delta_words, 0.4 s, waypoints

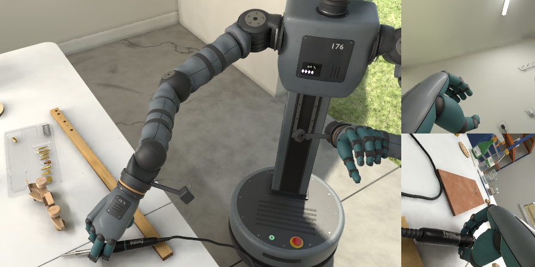R -194 745 473, -35 94 -2, -38 -16 -91, 22, tips 14 25 124, 23 58 125, 6 67 125, -10 43 56, -22 42 51. L 320 607 570, -3 9 -100, 3 100 9, 39, tips 15 -20 124, 21 -74 126, 4 -74 125, -12 -74 121, -28 -76 109. Camera 771, 0 67 74, 100 0 0

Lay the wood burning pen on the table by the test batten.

R left 22 near 2 tipnear 1 tipleft 1 close 15t501509499i499496499m500494498r500500500l500500501 L right 0t500500500m500500500r500501500l500500500
